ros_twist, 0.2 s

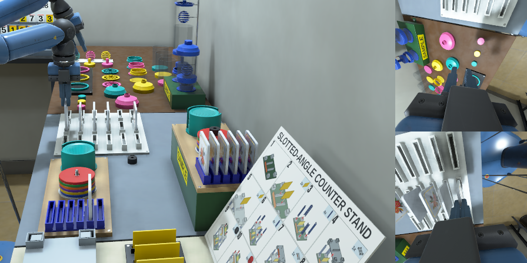R 366 51 105, 0 0 -100, -100 -1 0, 5. L 407 332 211, 37 14 -92, -93 5 -36, 22. Base. Camera 463 -1539 630, 19 91 -37, 98 -19 5

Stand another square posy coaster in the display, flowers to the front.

right_twist: {linear: {x: -0.003, y: -0.031, z: 0.220}, angular: {x: 0.00, y: 0.00, z: 0.00}}
right_gripper: {position: 0.000}
left_twist: {linear: {x: 0.000, y: 0.000, z: 0.000}, angular: {x: 0.00, y: 0.00, z: 0.00}}
left_gripper: {position: 0.022}
cmd_vel: {linear: {x: 0.000, y: 0.000}, angular: {z: 0.00}}
